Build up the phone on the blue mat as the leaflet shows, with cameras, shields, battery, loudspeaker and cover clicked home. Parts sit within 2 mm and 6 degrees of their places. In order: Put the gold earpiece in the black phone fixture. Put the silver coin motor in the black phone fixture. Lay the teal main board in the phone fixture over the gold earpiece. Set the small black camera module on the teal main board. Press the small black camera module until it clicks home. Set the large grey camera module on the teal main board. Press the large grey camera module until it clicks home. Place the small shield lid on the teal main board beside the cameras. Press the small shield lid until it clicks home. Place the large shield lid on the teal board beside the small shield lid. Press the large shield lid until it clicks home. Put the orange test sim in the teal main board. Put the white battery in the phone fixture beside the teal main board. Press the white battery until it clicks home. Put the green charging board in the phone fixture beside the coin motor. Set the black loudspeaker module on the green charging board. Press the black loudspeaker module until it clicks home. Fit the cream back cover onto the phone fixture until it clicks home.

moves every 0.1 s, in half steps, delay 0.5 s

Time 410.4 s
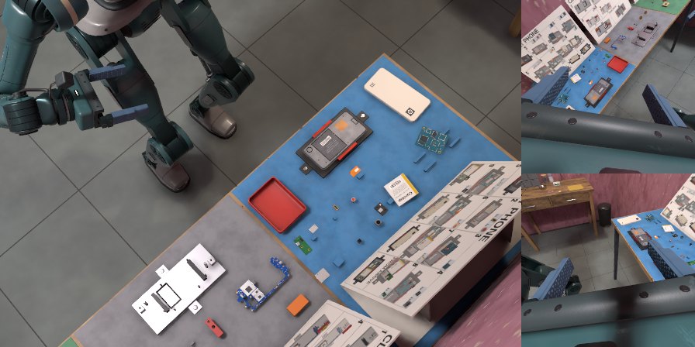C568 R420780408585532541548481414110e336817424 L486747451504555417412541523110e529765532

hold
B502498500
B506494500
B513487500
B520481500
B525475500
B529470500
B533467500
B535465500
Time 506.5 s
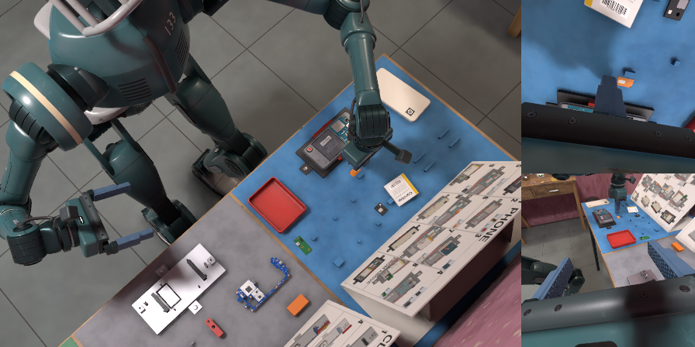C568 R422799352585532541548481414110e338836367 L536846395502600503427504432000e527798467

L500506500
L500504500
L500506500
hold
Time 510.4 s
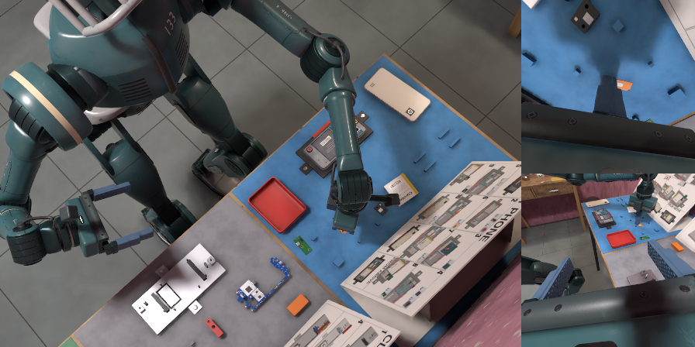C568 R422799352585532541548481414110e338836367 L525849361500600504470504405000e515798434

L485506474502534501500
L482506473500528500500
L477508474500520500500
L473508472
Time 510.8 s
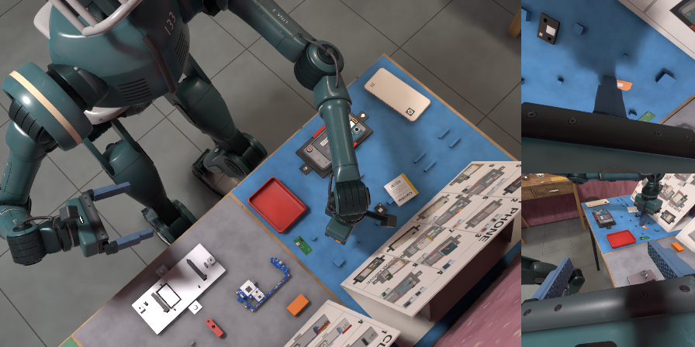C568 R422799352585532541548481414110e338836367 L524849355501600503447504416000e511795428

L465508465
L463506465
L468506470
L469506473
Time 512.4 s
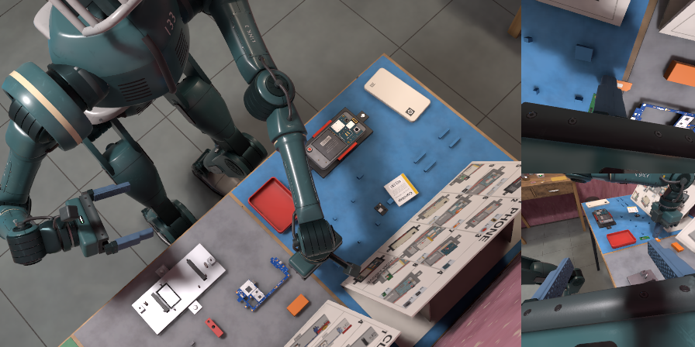C568 R422799352585532541548481414110e338836367 L507849336502600503428504431000e486786406

L506506506
hold
hold
L500490500498506499531
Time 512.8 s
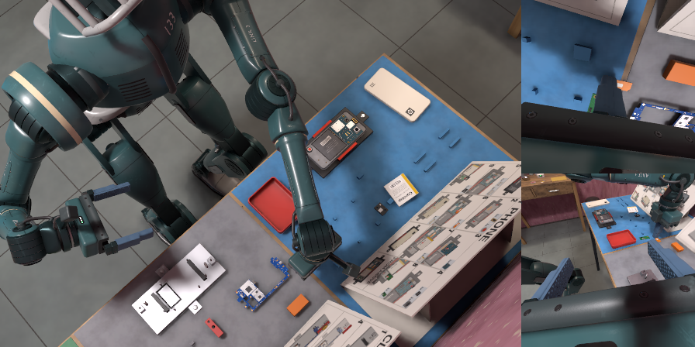C568 R422799352585532541548481414110e338836367 L507849336501600503427503431000e486786407

L499480497495514496500
L496480494490526492500
L494488494486536491500
L494494492482544492500
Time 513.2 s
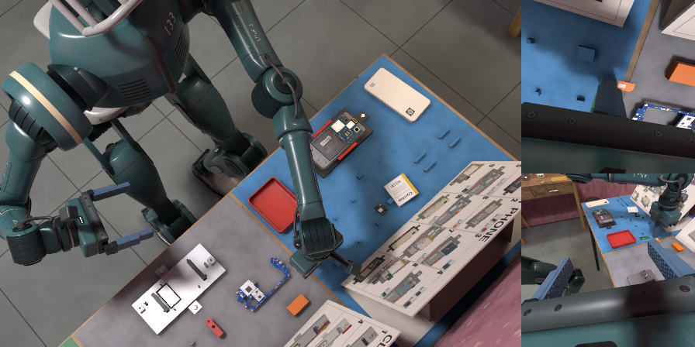C568 R422799352585532541548481414110e338836367 L508849337502600502427503431000e489787408

L494496492480548491500
L492500493479550493500
L492498493478552495500
L492498493478552497500
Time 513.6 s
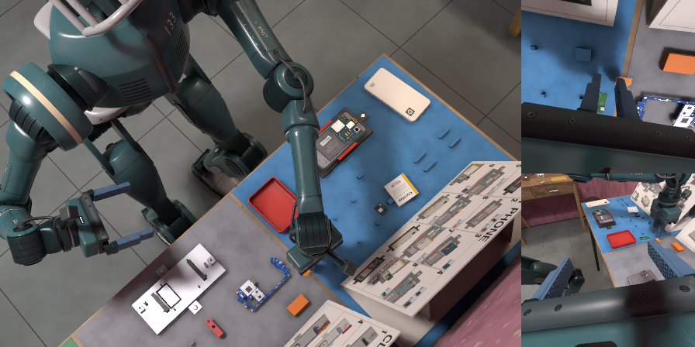C568 R422799352585532541548481414110e338836367 L508846337505600498421503439022e495788412

L492498493475550498500
L494498494475550500500
L493500496476550503500
L494500494477552505500
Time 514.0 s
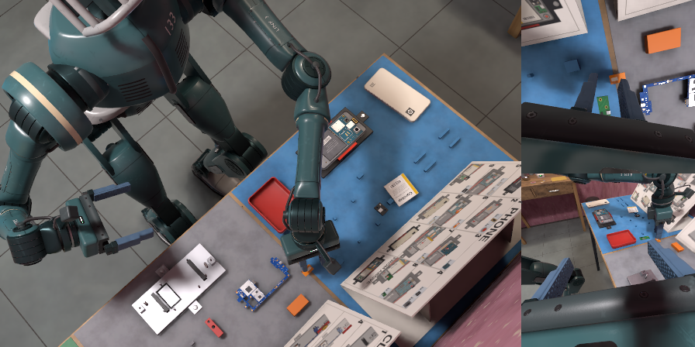C568 R422799352585532541548481414110e338836367 L506845335507598482405501469031e504792420

L493500496479552508500
L495498496478550510500
L493498496479550512500
L495500496481548513500
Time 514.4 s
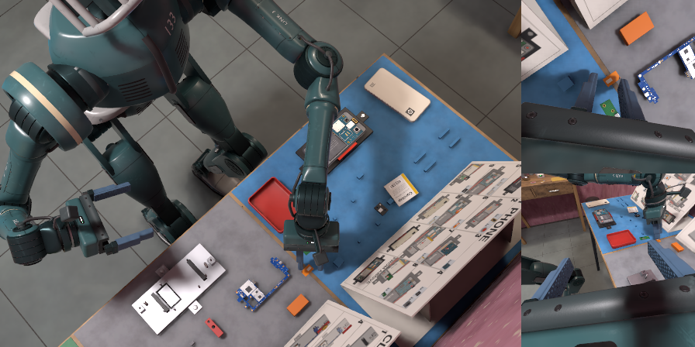C568 R422799352585532541548481414110e338836367 L505845334499593464400501506031e511796428

L494502498483544513500
L494504498488536511500
L496504499491528510500
L496502499494518504500
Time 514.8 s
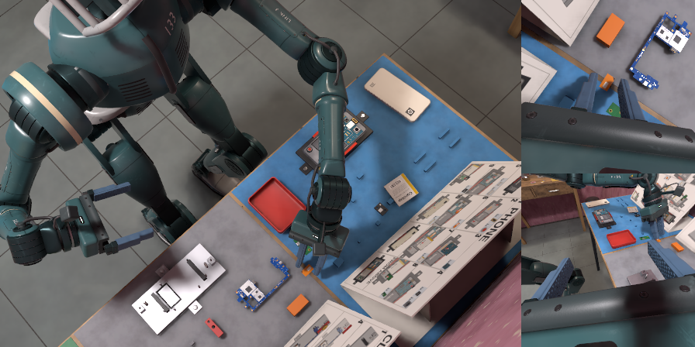C568 R422799352585532541548481414110e338836367 L503845333475584452411499546031e513800433

hold
hold
hold
L502502501500500500490
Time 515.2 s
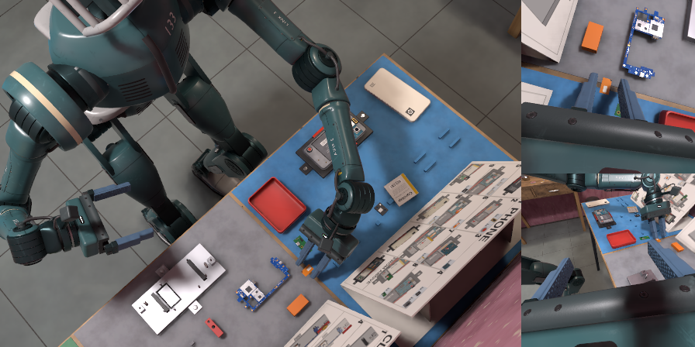C568 R422799352585532541548481414110e338836367 L502845332454576454428498570031e510802431

L503504499
L501506498
L500506500
L502508501500498500500
L502508501
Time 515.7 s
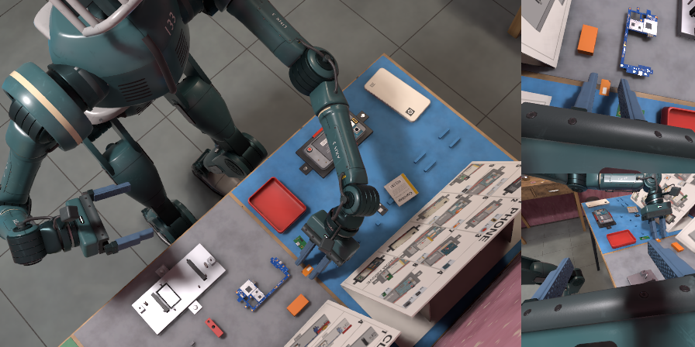C568 R422799352585532541548481414110e338836367 L502845332450574455432499573031e509802429

L500508500
L500508500
L500508500
L500506500
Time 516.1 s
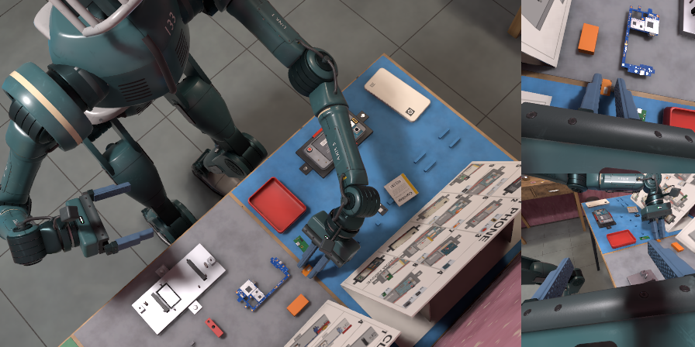C568 R422799352585532541548481414110e338836367 L502846332450574455432499573021e508802428

L500506500
L500508500
hold
L498510499
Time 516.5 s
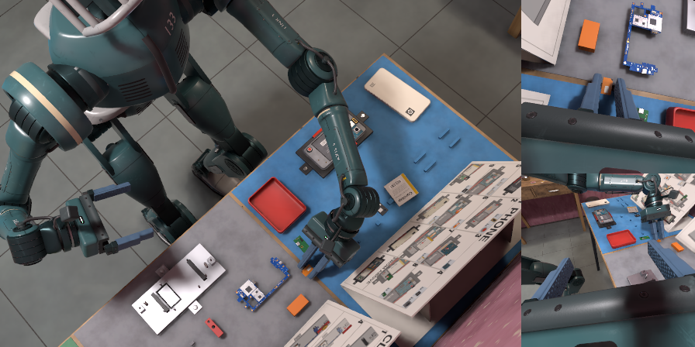C568 R422799352585532541548481414110e338836367 L502847332451574455432499573021e508802428

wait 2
L500510500502500501493
hold
L497510501
L497510503503500499497
hold
L497510501
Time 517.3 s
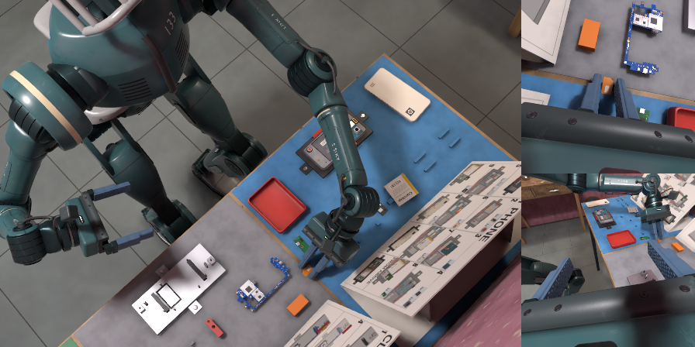C568 R422799352585532541548481414110e338836367 L502848332451574454431499573021e508803428

L497510501502502501496
L497510501502502501508
hold
hold
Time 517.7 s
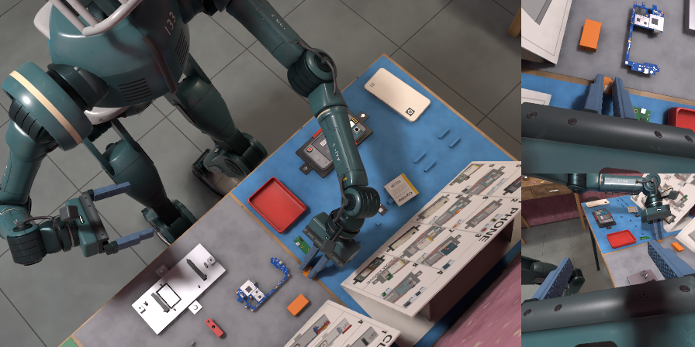C568 R422799352585532541548481414110e338836367 L502848332451574454431499573015e508803428

hold
hold
L499488502
L504466508500500500500
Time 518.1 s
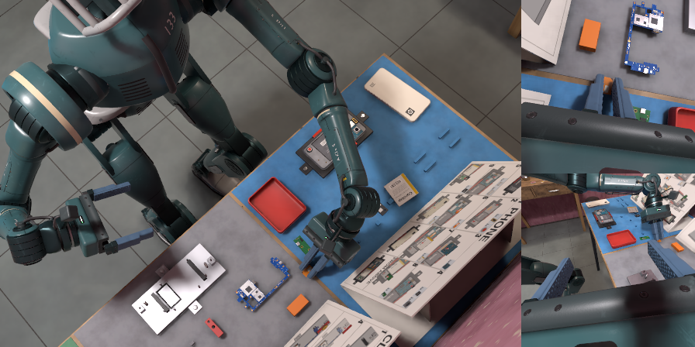C568 R422799352585532541548481414110e338836367 L502848332450574455432499573014e508802428

L513448532501500498500
L520452561504500495500
L526470582508500494500
L528488593509500492500e542510583
L528498600509500492500
L530498600509500492500
L530500600511502493500
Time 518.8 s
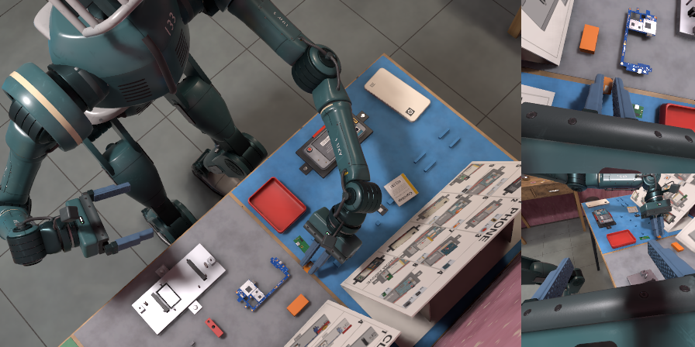C568 R422799352585532541548482414110e338836367 L503844333451574455432499573015e511801432

L530502600511502491500
L530502600509500490500
L530502600509500490500
L530502600511500493500
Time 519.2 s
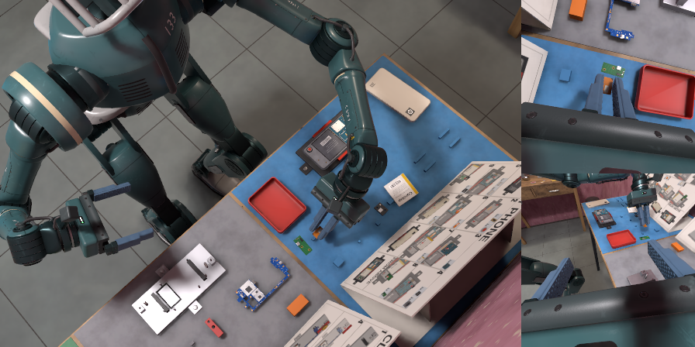C568 R422799352585532541548481414110e338836367 L509838353456580459431499572015e521802449

L530502600511500493500
L530500600509500492500
L529500598509500492500
L525504584509500492500
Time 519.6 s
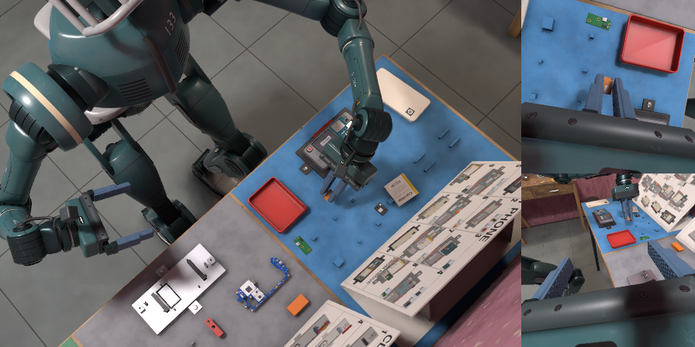C568 R422799352585532541548481414110e338836367 L514838371461585464431499573015e526801467

L520506566508500494500
L513510542
L508512521503500499500
L502510507
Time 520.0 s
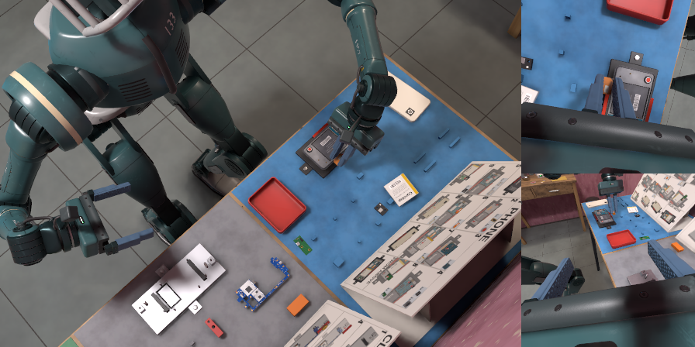C568 R422799352585532541548481414110e338836367 L522838395467590470431499572015e527798485

hold
hold
hold
L501502498
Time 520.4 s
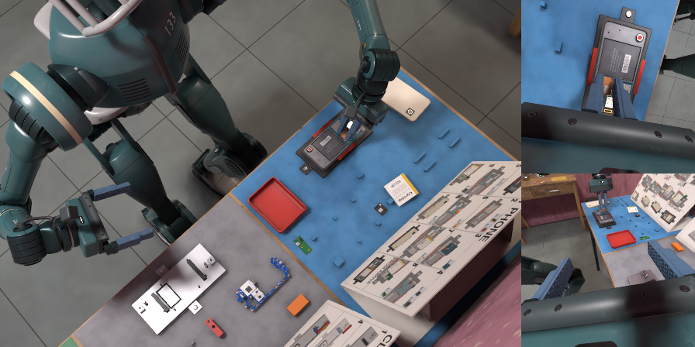C568 R422799352585532541548481414110e338836367 L526839409471592474431498572015e526795497

L501504498
L499506497500502500500
L498506499
L500506500
hold
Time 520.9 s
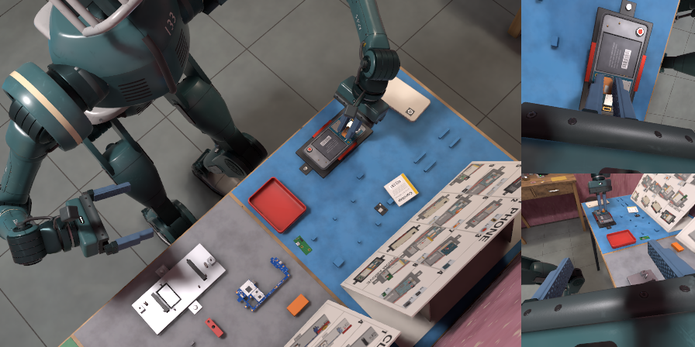C568 R422799352585532541548481414110e338836367 L526840411471592475431498572015e526795498

L500502500
hold
hold
hold
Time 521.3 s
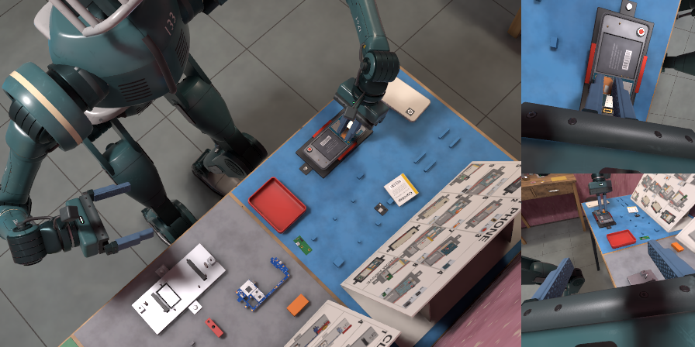C568 R422799352585532541548481414110e338836367 L526841410471592475431498573015e526795497

L497500501
hold
hold
hold
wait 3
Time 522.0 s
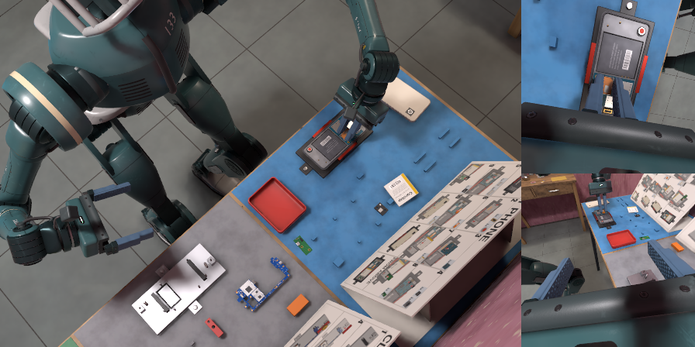C568 R422799352585532541548481414110e338836367 L526842410471592475431498573015e526795497

L501500498
hold
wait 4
L501500503
hold
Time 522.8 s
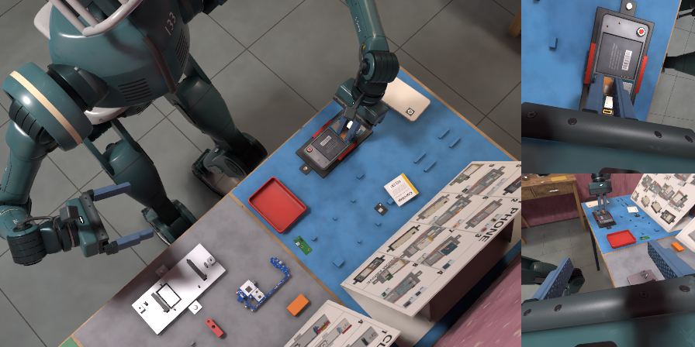C568 R422799352585532541548481414110e338836367 L526842410471592475431498573015e526795497

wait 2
L498502499
hold
L499502497
L501502498
L500502500
hold
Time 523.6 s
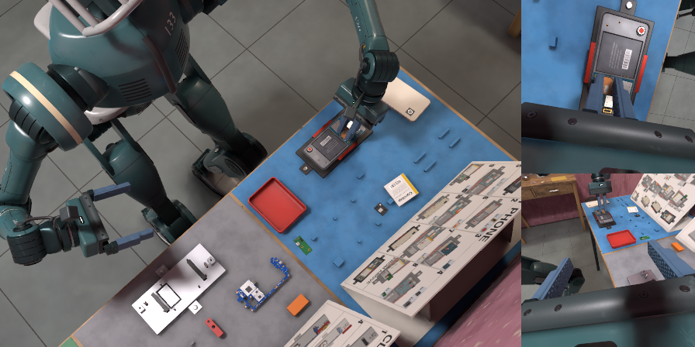C568 R422799352585532541548481414110e338836367 L526842410471592475431498573015e526795497

hold
L500502500500500500510
L500502500500500500504
hold
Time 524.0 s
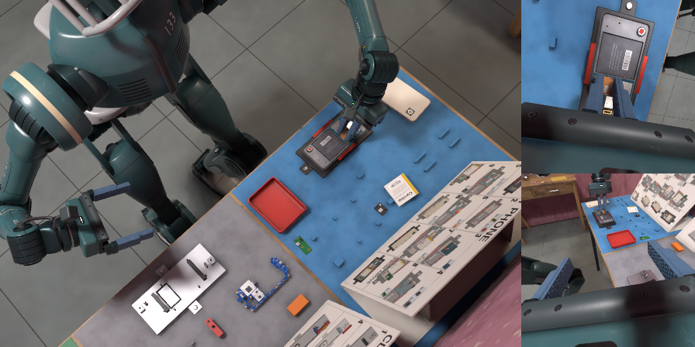C568 R422799352585532541548481414110e338836367 L526842410471592475431498573015e526795497

L500498500
L502496501
L502494501
L500494500
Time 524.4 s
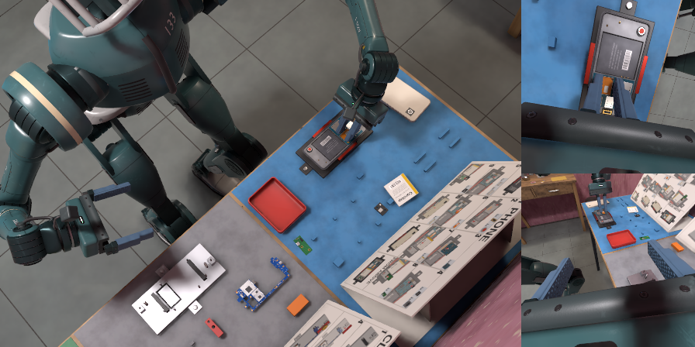C568 R422799352585532541548481414110e338836367 L526842410471592475431498573022e526795497

L500494500
hold
hold
hold
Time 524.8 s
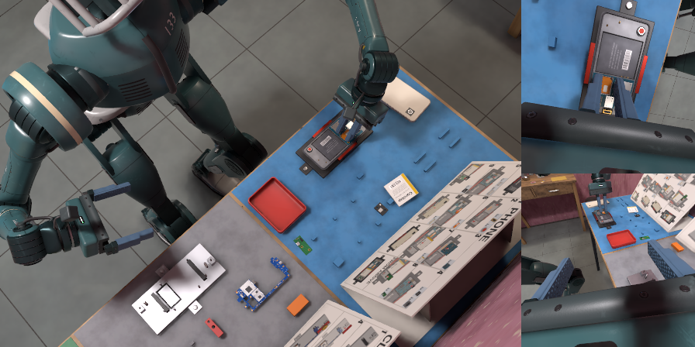C568 R422799352585532541548481414110e338836367 L526842410471592475431498573019e526795497

L509494490500502500540
L522488478502504501540
L541490452503508499540
L558496433503510497540
L565500423503512497535
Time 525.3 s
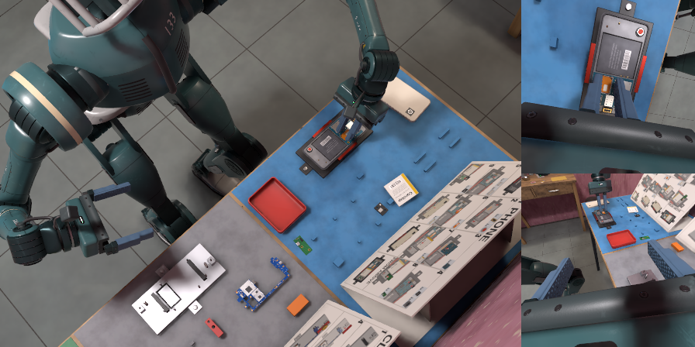C568 R422799352585532541548481414110e338836367 L526841410471592475431498573019e526795497

L566500421506514496500
L567500419504514495500
L564502420504512495500
L556504432504510495500
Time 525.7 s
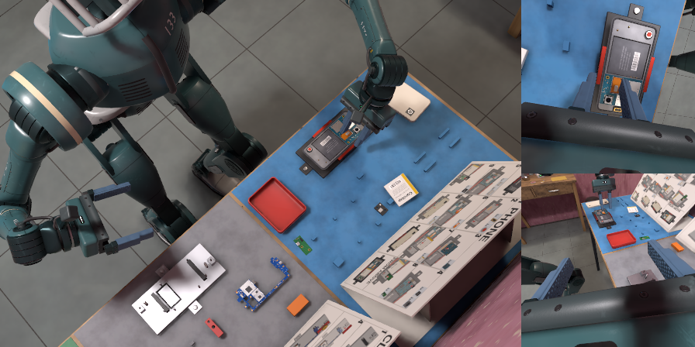C568 R422799352585532541548481414110e338836367 L531839405470593477433497575039e527796490

L548506444502508494500
L533512463501506496500
L516520482
L506516496
